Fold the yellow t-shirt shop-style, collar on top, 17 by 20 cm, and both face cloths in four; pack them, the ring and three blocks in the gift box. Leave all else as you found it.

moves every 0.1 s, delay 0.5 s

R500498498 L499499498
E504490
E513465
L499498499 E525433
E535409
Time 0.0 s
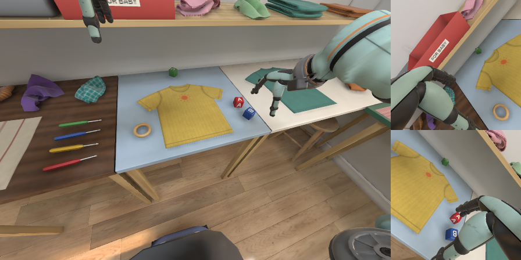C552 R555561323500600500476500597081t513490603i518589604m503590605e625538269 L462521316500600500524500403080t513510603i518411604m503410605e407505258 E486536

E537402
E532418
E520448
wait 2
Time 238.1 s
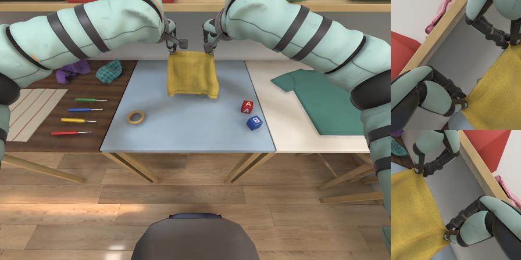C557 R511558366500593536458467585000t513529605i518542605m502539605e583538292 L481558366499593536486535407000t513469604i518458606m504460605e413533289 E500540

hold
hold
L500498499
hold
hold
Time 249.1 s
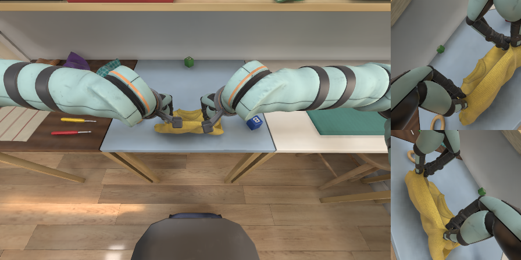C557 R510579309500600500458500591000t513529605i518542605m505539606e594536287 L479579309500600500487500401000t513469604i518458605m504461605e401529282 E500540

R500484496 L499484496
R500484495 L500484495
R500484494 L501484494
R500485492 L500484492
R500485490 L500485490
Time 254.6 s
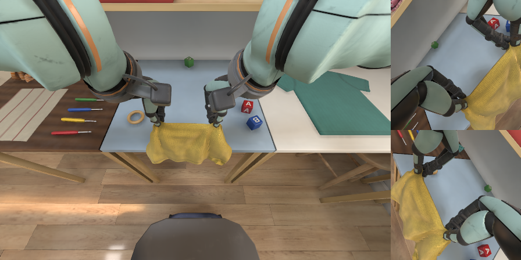C557 R510558291500598480459519589000t513529605i518542605m505539606e594517282 L480558290500598480487480403000t513469604i518458605m504461604e402511275 E500540

R500510501500500500500 L500509501500500500500
R500506505503500500500 L500507504502500500500
R500504509504500500500 L500505509503500500500
R500504512503500500500 L499504513504500500500
R500503516503500500500 L499503516504500500500
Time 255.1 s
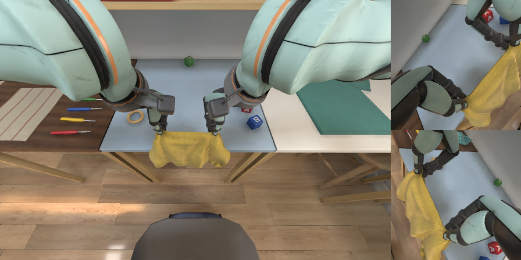C557 R510566289500596471459526587000t513529605i518542605m505539606e595524284 L480566289500596472486472405000t513469604i518458605m504461604e402516278 E500540

R499502518504500500500 L500502517503500500500
R499503518504500500500 L500502518503500500500
R500503518503500500500 L499502518504500500500e499513504
R500503517503500501500 L499503517504500500500
R499504516504500501500 L499504516504500500500
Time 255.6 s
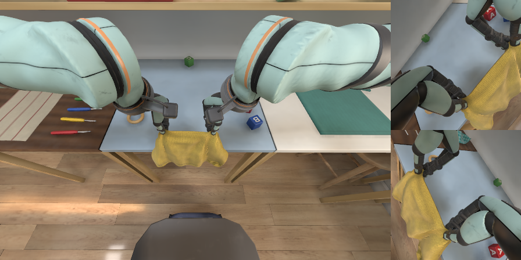C557 R510570295500597475459523588000t513529605i518542605m505539606e595527285 L480570294500597476486476404000t513469604i518458605m504461604e401520279 E500540

R499505515 L500505515
R500505514502500500500 L500505513502500500500
R500506513502500500500 L499506513502500500500
R499506512502500500500 L499506513502499500500
R499506512502500500500 L499507512502500500500
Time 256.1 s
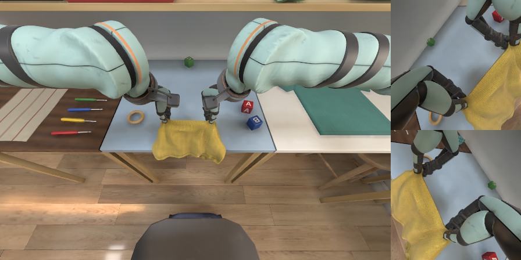C557 R510573305500598481459517589000t513529605i518542605m505539606e594532287 L479573305500598482487482403000t513469604i518458605m504461604e402525281 E500540

R499507512502500500500 L499507512502500500500
R500507513502500500500 L499507512502500500500
R500508512502500500500 L500507513502500500500
R499508512502500500500e497515503 L500508512
R499508512502500500500 L499508512502500500500
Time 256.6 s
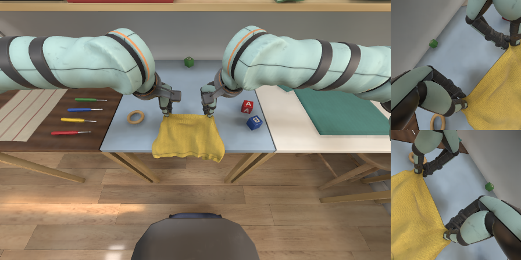C557 R509577314500599484458514590000t513529605i518542605m505539606e593537288 L479577313500599485487485402000t513469604i518458605m504461604e402530283 E500540

R500508512502500500500 L499508512
R500507512 L500507512502500500500
R500507512 L500507512
R500507512502500500500 L499508512
R500508512 L500508512501500500500
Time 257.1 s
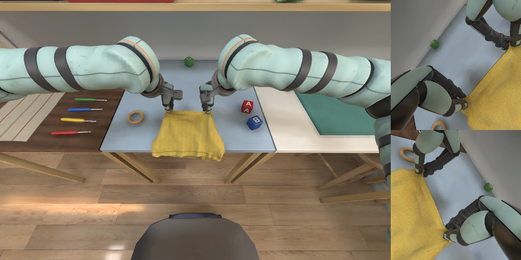C557 R509582321500599487458512590000t513529605i518542605m505539606e591542289 L479582321500599487487487402000t513469604i518458605m504461604e403535284 E500540

R500508512 L500507512
R500507512 L500507512
R500507512 L500507513
R500508512 L500508512
R500508512 L500508512
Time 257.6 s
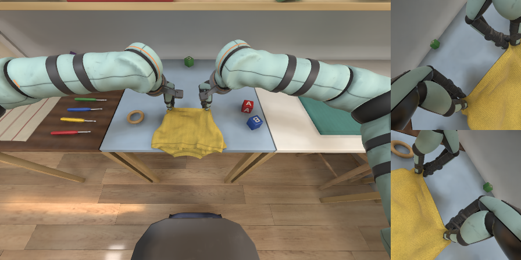C557 R509587328501599489458510590000t513529605i518542605m505539606e590547290 L478587328499599489487489401000t513469604i518458605m504461604e404539285 E500540

R501507513 L500507512
R500507512 L500507512
R500508512 L500508512
R501508512 L500508512
R500508512500500501500 L500507512
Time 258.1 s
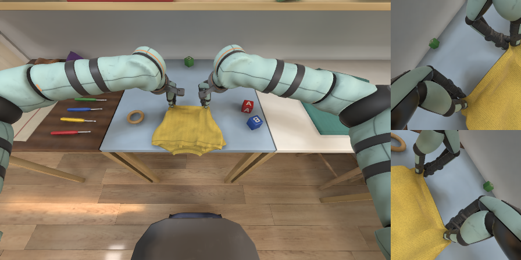C557 R509592336501599489458510590000t513529605i518542605m505539606e587550291 L478592335499599489487489401000t513469604i518458605m504461604e406544287 E500540

R500507512499500501500 L500507513500500499500
R500507513499500500500 L500508512499500500500
R500507512499500500500 L500508512499500500500
R500507511 L500507512499500500500
R500506510500500500500 L500506510
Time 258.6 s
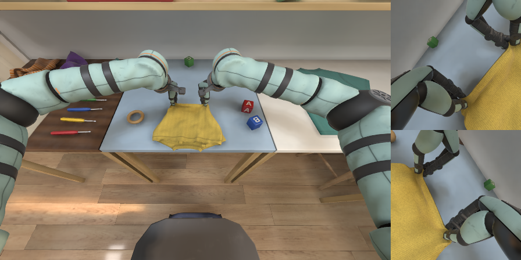C557 R509597343500599489458510590000t513529605i518542605m505539606e584554291 L478597343499599489487489401000t513469604i518458605m504461604e409548288 E500540

R501504508 L500504507500500500500
R500503505499500500500 L500502505500500500500
hold
hold
hold
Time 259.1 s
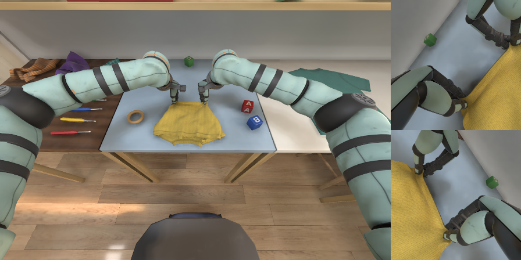C557 R509602350500599487458512590000t513529605i518542605m505539606e579557292 L478602350500599487487487402000t513469604i518458605m504461604e414551290 E500540

hold
hold
Rt501517493i498492496m499498497 Lt501486495i499507497m500500499
Rt500501498i500509501m499509499 Lt500501499i500491501m499487501
Rt499490499i500517500m499517500 Lt499512500i500483500m500482501
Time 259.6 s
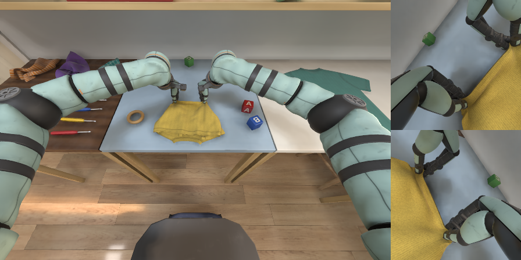C557 R509604352500599486458513590000t513529605i518542605m505539606e578557293 L478604352500599487487487402000t513469604i518458605m504461604e415552290 E500540

Rt500487500i500517500m499521501 Lt499515500i499483500
Rt499487500i500514499m499515500 Li499486499m500487500
Ri500506499 Lt500506500i500494499m500493500
Rt500498500i500502500m500502499 Lm500496500
Lm500499500
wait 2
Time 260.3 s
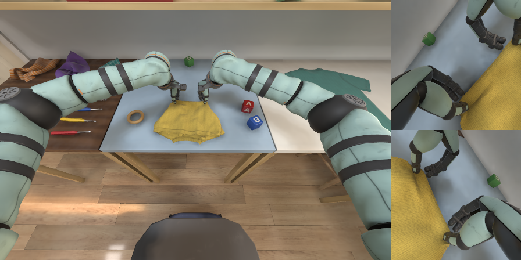C557 R509604352500599486458513590023t513522604i518557606m504557606e578557293 L478604352500599487487487402022t512478604i518442606m504444605e414552290 E500540

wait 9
R500493500 L500493500
R500487501 L500488500
R500483499502501500500 L500484499
R501481496503503500500 L499482497502500500500
R505481489504505499500 L496481489504500500500
R508483481506506499500 L492483480506500500500
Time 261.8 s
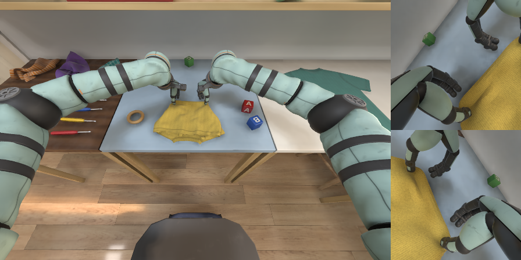C557 R509604352500599485458513590030t513518604i518561605m503561605e578557293 L478604352500599487487487402030t512482604i518439605m504439605e415551290 E500540

R511486474507507500500 L489485474506499500500
R512489470506507500500 L489488470505499500500
R511493470504507499500 L489493471504500500500
R510497472503506499500 L490497473503499500500
R508499474501506500500 L491499475
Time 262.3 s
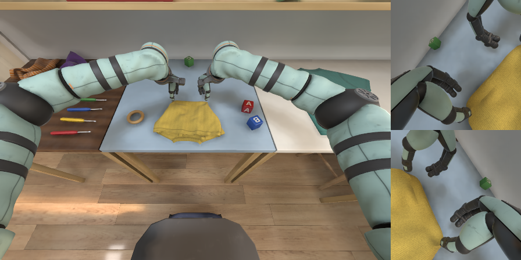C557 R510595350500600491463508593030t513518604i518561605m503561605e583552292 L477595349500600491487491401030t512482604i518439605m504439605e409547288 E500540

R507499474500505500500 L491499476500499500500
R507499473499505499500 L491500475
R507500472499505499500 L492500475499498500500
R506501472499504500500 L492501475
R506502473499504500500 L493502476
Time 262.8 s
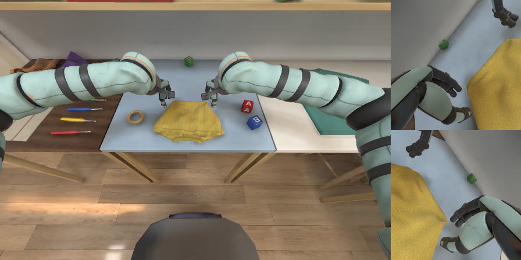C557 R516592336500600501475499597030t513518604i518561605m503561605e594549288 L471592335500600500488500401030t512482604i518439605m504439605e398544282 E500540

R505504473499505500500 L493503477500499501500
R504504475499504500500 L494503479500498500500
R503503481500503499500 L495503484
R502502487500502499500 L497502488499499500500
R501500492
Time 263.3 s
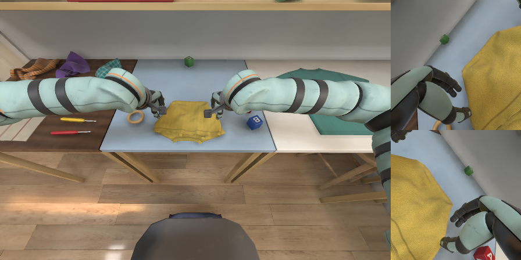C557 R519592323500600501483499599030t513518604i518561605m503561605e597547286 L467592324501600500490500400030t512482604i518439605m504439605e393543277 E500540

L500499498
hold
hold
R500500500 L500500500
R500503501 L499502502
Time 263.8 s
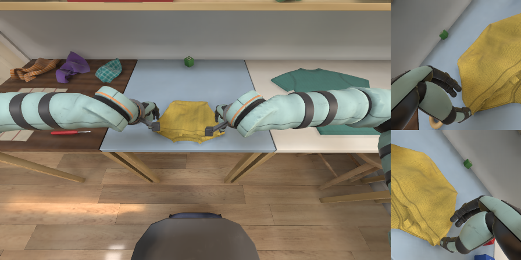C557 R521595312500600501490499600030t513518604i518561605m503561605e599546285 L464595314501600500493500400030t512482604i518439605m504439605e389543274 E500540

R500506502 L498505504
R500507503 L497507505
R501508503 L497508505
R501509503 L498509505
R501510502 L499509503
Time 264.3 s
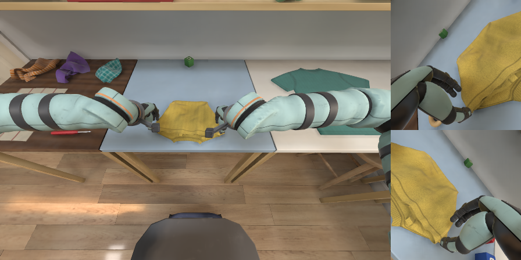C557 R521595312500600501490499599030t513518604i518561605m503561605e599547285 L463595314501600500493500400030t512482604i518439605m504439605e389543274 E500540

R500510501 L499510502
R500509500 L500510501
R500509500 L500510500
R500508499 L500510499
R500507499 L500509499
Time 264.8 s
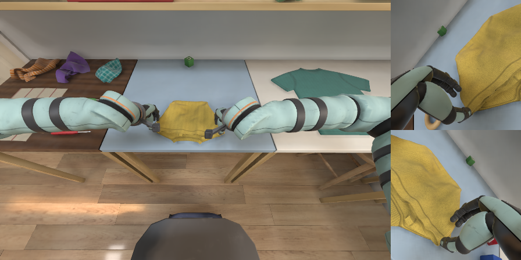C557 R522601314500600501490499599030t513518604i518561605m503561605e599551285 L462601317501600500493500400030t512482604i518439605m504439605e388547273 E500540

R500506499 L500507499
R500504499 L501505499
hold
Rm500500501 Li500501501
L500499499
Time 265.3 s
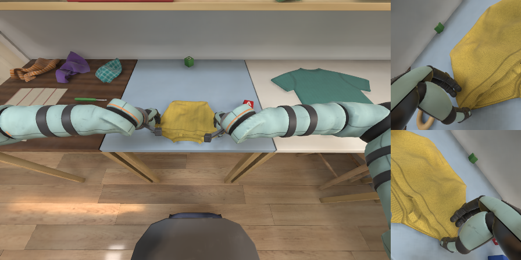C557 R521606314500600501490499599030t513518604i518561605m503561605e598555285 L462607318501600500493500400030t512482604i518439605m504439605e389550273 E500540

hold
Rm500499500
Li499501500
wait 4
Li500500499
Rt500505500i500495500m500495500 Lt500496500i501507499m500505500
Li501506500
